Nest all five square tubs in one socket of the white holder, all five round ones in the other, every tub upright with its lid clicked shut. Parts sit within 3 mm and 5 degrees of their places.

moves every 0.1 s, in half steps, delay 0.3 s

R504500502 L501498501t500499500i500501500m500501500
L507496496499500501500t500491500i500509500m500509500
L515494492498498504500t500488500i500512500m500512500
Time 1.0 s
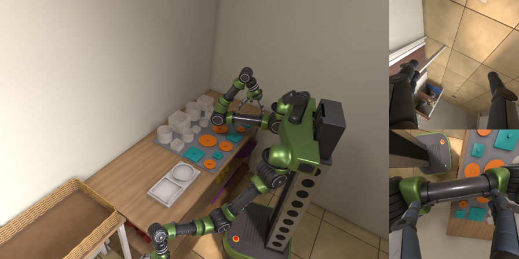C538 R600718573500600500406500534126t500425646i512574647m488574647e555743589 L462833384457588479587533463126t500575645i512426647m488426647e549800433

L529488482495496510500t500489500i500511500m500511500
L543482470493494517500t500489500i500511500m500511500
L558470459490492522500t500489500i500511500m500511500
L568456453486490526500t500489500i500511500m500511500
L574438450483488529500t500489500i500511500m500511500
L574420450481488533500t500489500i500511500m500511500
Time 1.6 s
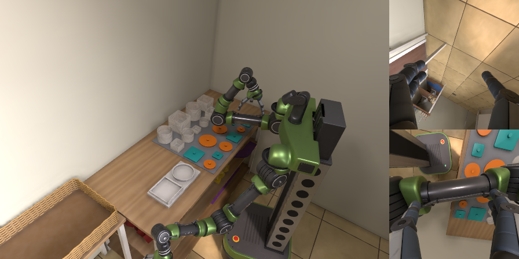C538 R600718573501600500406501534126t500425646i512574647m488574647e555743589 L465832381453585476586537463105t500562646i512439647m488439647e553803433

R501500501 L566406457480490534500t500489500i500511500m500511500
L557396465480492534500t500489500i500512500m500512500
L544394477480494531500t500489500i500512500m500512500
L531398486481496527500t500488500i500512500m500512500
L519416494485498522500t500488500i500512500m500512500
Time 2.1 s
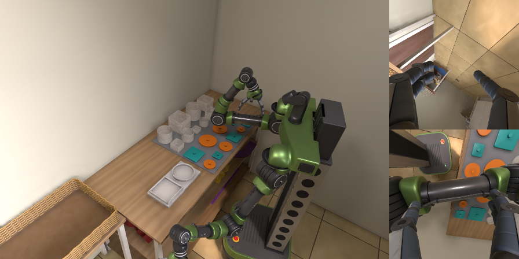C538 R600718573501600500406501534126t500425646i512574647m488574647e555743589 L480817370438568462578551464069t500544646i512458647m488458647e568812434

L510436499488500516500t500487500i500513500m500513500
L506458500t500488500i500512500m500512500
Lt500491497i500507498m500507498
Lt500496500i500504500m500504500
Lt500492497i500506498m500506498
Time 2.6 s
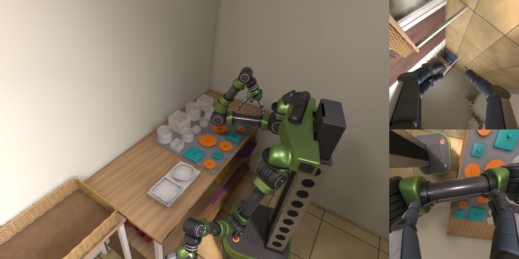C538 R600718573501600500406501534126t500425646i512574647m488574647e555743589 L484799367428552454569560459034t500526646i512475647m488475647e570813434

Lt500485495i500512497m500512497
Lt500497499i500502499m500502499
Lt500505502i500497501m500497501
hold
L503496503
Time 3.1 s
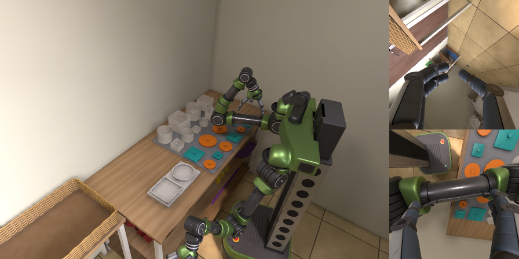C538 R600718573501600500406501534126t500425646i512574647m488574647e555743589 L485797367428551454569560459007t500511642i512487645m488487645e570813434

hold
hold
L503496500
hold
hold
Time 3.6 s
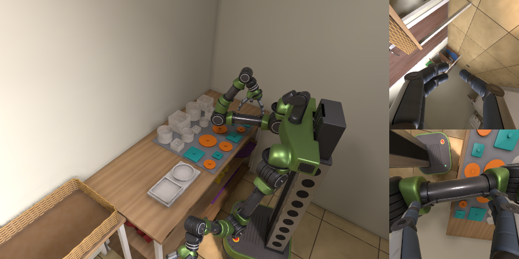C538 R600718573500600500406500534126t500425646i512574647m488574647e555743589 L485797368428551454569560459020t500519645i512482646m488482646e570813434

hold
R504498502
R504492502e500494500 L501490501e501494501
R503480500e500484500 L501478501e501482501
R503466500e500470500 L501464501e501466501
R503452500e500456500 L503450500e500454500
R504440502e499442501 L503438500e496446498
R504434502e499436501 L503432500e495444497
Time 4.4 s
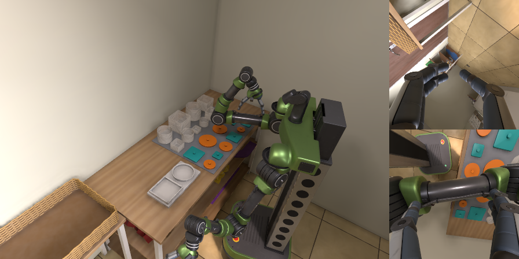C538 R600716573501600500406501534126t500425646i512574647m488574647e555740589 L485794368428551454569560459020t500519645i512482646m488482646e570811434

R503438503e499440501 L503436500e496444498
R501442501e500446500 L503440503e499446501
R501446501e500448500 L503444503e501446501
R503446500e500448500 L501444501e501446501
R504444502e500448500 L503444500e500446500
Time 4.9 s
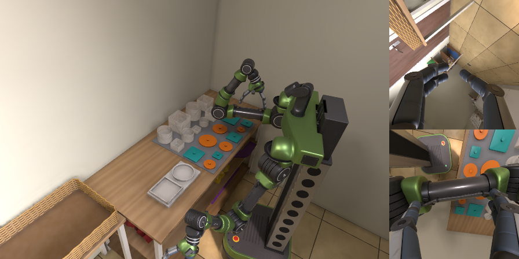C538 R600704573501600500406500534126t500425646i512574647m488574647e555730589 L485783367427551454569560459020t500519645i512482646m488482646e569802433

R504444502e500446500 L503442500e500446500
R504444502e501448501 L503442500e500446500
R504446502e500450500 L501444501e501446501
R504446502e500450500 L501444501e501446501
R503446500e500450500 L501444501e501446501
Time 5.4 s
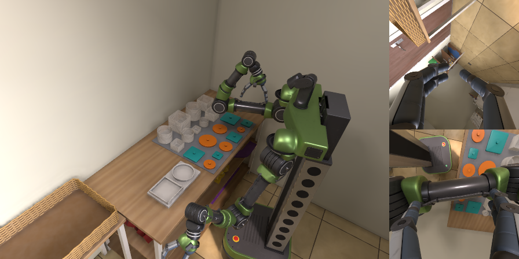C538 R600693573500600500406500534126t500425646i512574647m488574647e555718589 L485772367428551454569560459020t500519645i512482646m488482646e569790433

R503444500e500448500 L504442502e500446500
R503446500e500450500 L504444502e500446500
R504452502e501454501 L503448500e503448503
R503462503e503464500 L503458500e507452505
R503474503 L501472501e507466505
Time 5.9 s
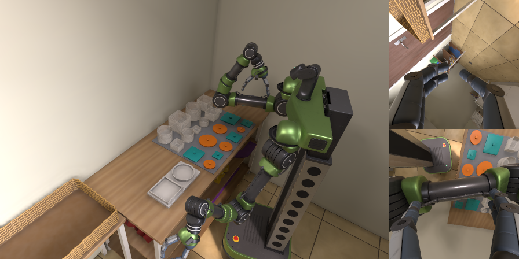C538 R600680573501600500406501534126t500425646i512574647m488574647e555705589 L485759368428551454569560459020t500519645i512482646m488482646e569776433

hold
hold
hold
hold
hold
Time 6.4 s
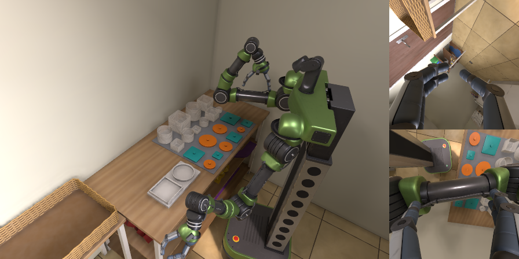C538 R600675573500600500406500534126t500425646i512574647m488574647e555700589 L485754368428551454569560459020t500519645i512482646m488482646e570770434

B501501495
B502502482
B504504464
B507505450
B508506441
B508506440
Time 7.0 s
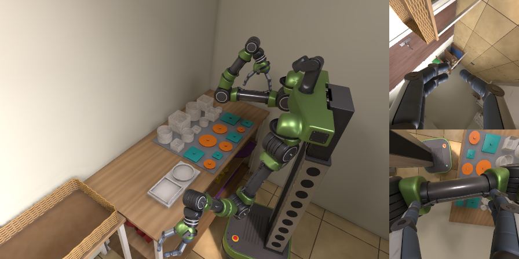C538 R602675574500600500407500537126t500425646i512574647m488574647e557700590 L479754373426551457567560456020t500519645i512482646m488482646e568770436

B507506445
B505504458
B503502475
hold
hold
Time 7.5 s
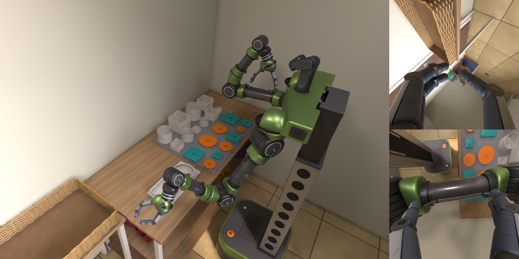C538 R613675581501600500417501556126t500425646i512574647m488574647e572700605 L451754409418551473556560443020t500519645i512482646m488482646e551770451

L503498499
hold
hold
R504502500496502500500t500503500i500497500m500497500 L504498505501498503500
R506504499492504497500t500512500i500489500m500489500 L508500510504498505500
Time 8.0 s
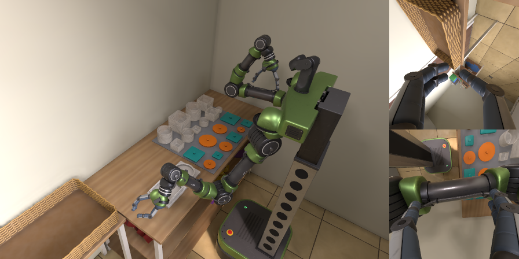C538 R615675581500600500418500558126t500425646i512574647m488574647e576699608 L448754414418551475555560442020t500519645i512482646m488482646e549770455

R506506499483508496500i500488500m500488500 L515502521508494510500
R507510497477510495500t500511499i500489499m500489499 L520504532510492514500
R505512496464516494500t500510499i500490499m500490499 L528506546517488518500
R503514495455520493500t500511500i500489500m500489500 L532506558521486523500
R498514496442526494500t500512500i500488500m500488500 L541508569526482526500
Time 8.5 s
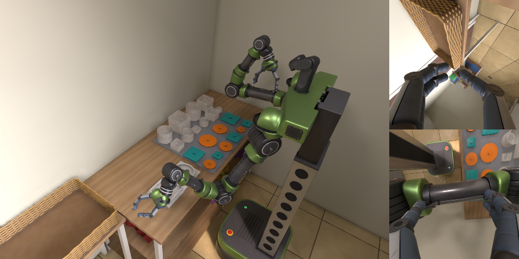C538 R615676581502600494420505560110t500436646i512563647m488563647e578701610 L449754416417549475554563445020t500519645i512482646m488482646e550771456

R493514496434532496500t500513500i500487500m500487500 L550510577531480529500
R487512499426536498500t500512500i500488500m500488500 L554508582534480529500
R481508504422538500500t500512500i500488500m500488500 L557506586538480526500
R475504510419538501500t500512500i500488500m500488500 L557506586537482524500
R471502515418540502500t500512500i500488500m500488500 L553506584538482522500
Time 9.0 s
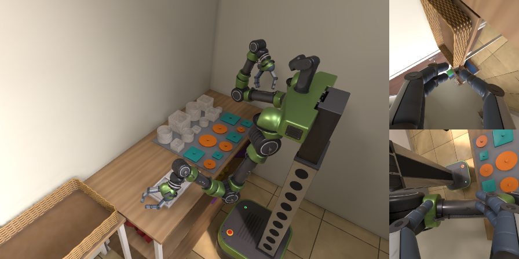C538 R614679579502591458432532566076t500453645i512546646m488546646e592716621 L456756429412538472547580463020t500519645i512482646m488482646e561775461

R468500520416540501500t500512500i500488500m500488500 L551504584538484519500
R466500523416538501500t500512500i500488500m500488500 L546504584539486518500
R465500530415538500500t500512500i500488500m500488500 L543504585539490513500
R463500536413538502500t500504499i500497499m500497499 L539504587538492510500
R460500544413538502500t500513496i500490497m500490497 L538504589538492508500
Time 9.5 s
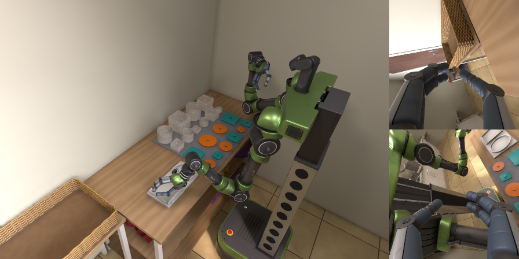C538 R608678580484552416449568552042t500470646i512529647m488529647e615742621 L467757447410532469536593492020t500519645i512482646m488482646e575779466

R461502551413538499500t500502500i500498500m500498500 L537506590537494505500
R460508560413538499500t500512496i500491498m500491498 L537506590538494503500
R460514567412540496500t500498502i500501502m500501502 L539508591538496500500
R459522576413542495500t500505499i500496499m500496499 L538508593539496499500
R458530580413544492500t500511496i500491497m500491497 L540508594538496496500
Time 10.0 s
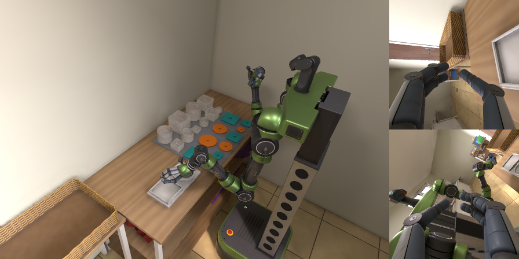C538 R598677590457490410458590509018t500483644i512518645m488518645e635769597 L476758468410534472529593522020t500519645i512482646m488482646e584780467

R460540586414546490500t500496502i500501501m500501501 L541510595538496493500
R462548590416548487500 L543510596539498491500
R464560593421550483500t500490504 L546512596538498489500
R467570593424550478500 L549512595539498484500
R471580590429550474500 L550514593538498481500
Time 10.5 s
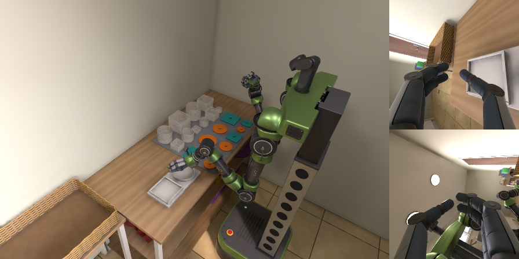C538 R589682606435449443459586470008t500488643i512513645m488513645e645778574 L483760486412542478529584545020t500519645i512482646m488482646e586780467

R475586588434550470500 L552514590536498480500
R481590583439548466500 L554514587533498478500
R487590577444546462500 L556514583531498477500
R492592568449544458500 L558514577531498474500
R497592564452542455500 L559516575529496473500
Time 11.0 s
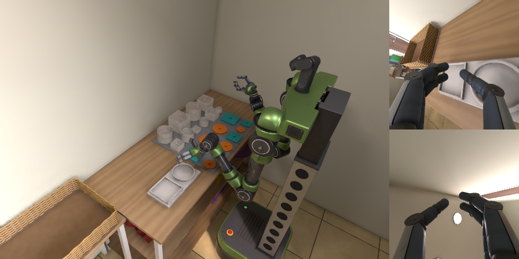C538 R582697627415447499457570444019t500481646i512518647m488518647e656780552 L494763506418556489536566566020t500519645i512482646m488482646e586780468

R500592559456540453500 L561516572527496469500
R505594555458538447500 L565518570525494468500
R508596550459536441500 L569518567523494465500
R513602544460532436500 L572520565521494464500
R519606538459528431500 L575524564520492461500
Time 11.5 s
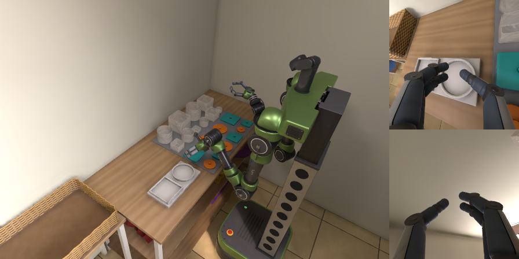C538 R581719644411486543458561433019t500481646i512518647m488518647e661779543 L507768524432573501545541580020t500519645i512482646m488482646e584780470

R525612532458524428500 L579526562517490459500
R533614523457518423500 L582530562514490456500
R538618515453514421500 L586532559509488456500
R543618504452508419500 L588536556506488457500
R546618494449504420500 L588538551502488459500
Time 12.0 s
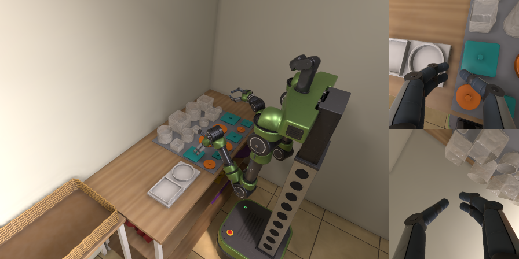C538 R584741652425536556470558424019t500481646i512518647m488518647e659779547 L522772537452587507547519586020t500519645i512482646m488482646e584780472

R550612485445500422500 L586540548500486460500
R553604477445496427500 L584540544496486462500
R553586470447494435500 L578538538494488465500
R548570466450494444500 L571534531493490470500
R539552468457494456500 L559528523494492475500
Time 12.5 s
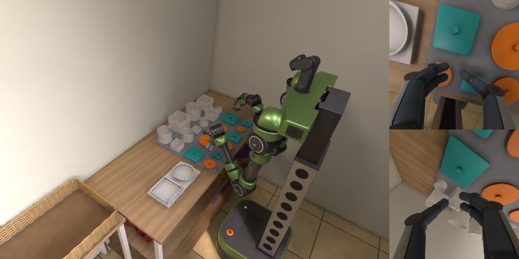C538 R594767652463585537495538407019t500481646i512518647m488518647e652780559 L540781548479598506542503591020t500519645i512482646m488482646e584780474

R533538471465494466500 L547524516496492481500
R524524477475496477500 L533518512496494488500
R517514485482496484500 L522510507498496492500
L512504503
hold
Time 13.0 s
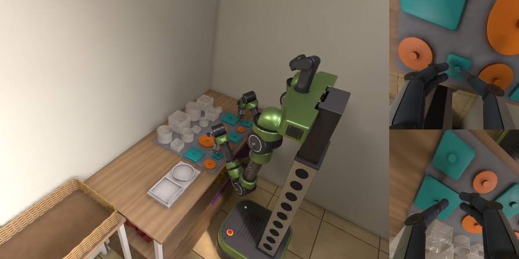C538 R603780645495600506507506400019t500481646i512518647m488518647e646779568 L553787554498600501536500593020t500519645i512482646m488482646e584779475

hold
L502500497
hold
hold
hold
hold
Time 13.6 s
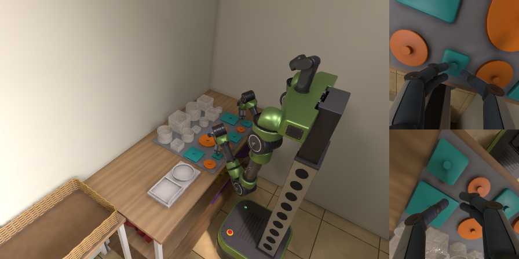C538 R605782644500600500508500400019t500481646i512518647m488518647e644779570 L555788555500600500535500594020t500519645i512482646m488482646e585780475

hold
R502498497 L499500497
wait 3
L501502498
L500504500
L500508500
L499512502
L500518500
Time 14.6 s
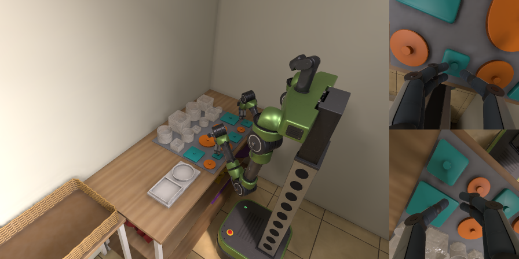C538 R605782644500600500508500400019t500481646i512518647m488518647e644779570 L555789555500600500535500594020t500519645i512482646m488482646e585780475

L500524500
L501528498
L501526498
L501520498
L501514498
